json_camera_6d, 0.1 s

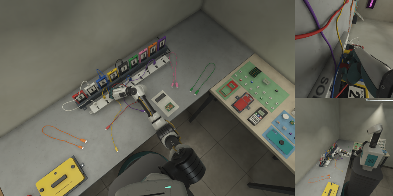R -235 -50 1204, -60 -39 70, -74 59 -32, 4, tips 14 34 106, 18 60 110, 7 45 64, -10 43 57, -22 41 51. Base. Camera 1143, 1 -38 -93
{"arm": {"position": [-0.235, -0.050, 1.204], "rotation": [0.285, 0.712, 0.642, -0.744, 0.586, -0.320], "gripper": 0.004, "thumb": [0.014, 0.034, 0.106], "index": [0.018, 0.060, 0.110], "middle": [0.007, 0.045, 0.064], "ring": [-0.010, 0.043, 0.057], "little": [-0.022, 0.041, 0.051]}, "base": [0.000, 0.000, 0.000]}

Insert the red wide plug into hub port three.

{"arm": {"position": [-0.235, -0.049, 1.204], "rotation": [0.286, 0.710, 0.644, -0.743, 0.589, -0.319], "gripper": 0.012, "thumb": [0.017, 0.025, 0.107], "index": [0.017, 0.068, 0.107], "middle": [0.007, 0.044, 0.070], "ring": [-0.010, 0.041, 0.065], "little": [-0.021, 0.040, 0.058]}, "base": [0.000, 0.000, 0.000]}
